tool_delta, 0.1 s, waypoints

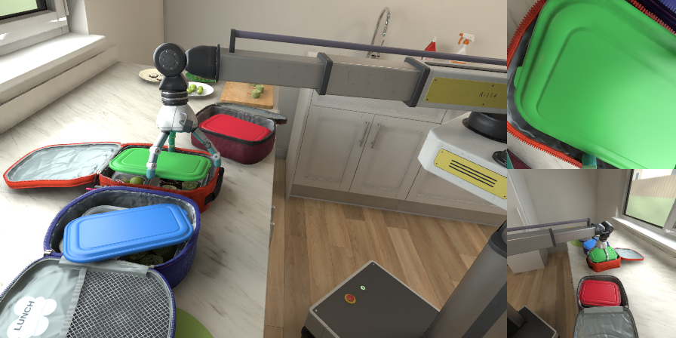R -126 458 701, 12 97 -21, -99 14 5, 142, tips 0 -91 140, 85 45 137, -87 46 136. Camera 554, 6 54 84, 99 -12 0

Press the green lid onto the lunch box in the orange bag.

R496502518500500499500t500499500i490498505m511498505
